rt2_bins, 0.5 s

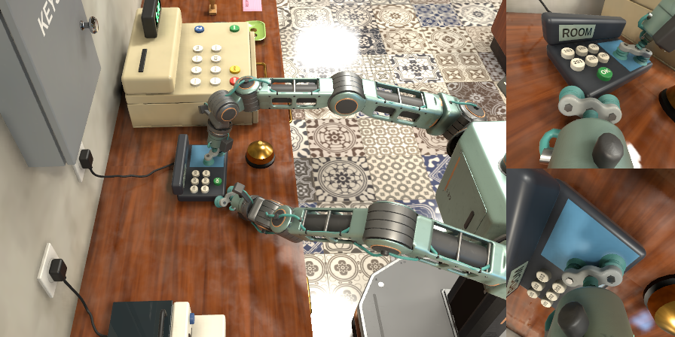R 780 -226 28, 21 11 -97, -64 -73 -22, 0. L 747 -94 23, 66 -66 -36, -70 -71 1, 0. Camera 685 763 1125, -1 -65 -76, -100 3 -1

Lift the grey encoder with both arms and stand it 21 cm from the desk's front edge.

0 128 128 147 128 128 128 255 128 128 144 128 128 128 255
